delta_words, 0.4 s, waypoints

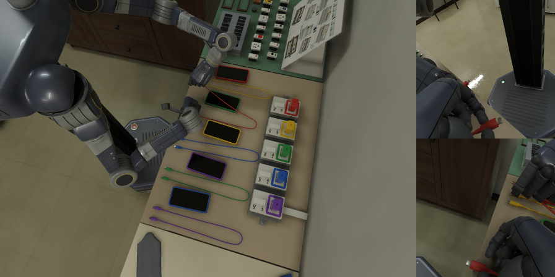R -149 908 484, -41 91 12, 29 0 96, 10, tips 17 29 106, 18 65 108, 6 43 74, -10 40 66, -22 39 60. L -88 867 614, -23 95 20, 64 -1 77, 1, tips 19 -34 106, 19 -56 108, 7 -45 62, -10 -43 55, -22 -42 50. Base. Camera 920, -4 93 36, 100 4 0

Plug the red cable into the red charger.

R left 5 down 16 away 3 tipaway 0 open 1t500500500i500500500m500500501r500500500l500500500 L right 0 close 1t500490495i502511493m500500499r500500500l500500500 B500500500
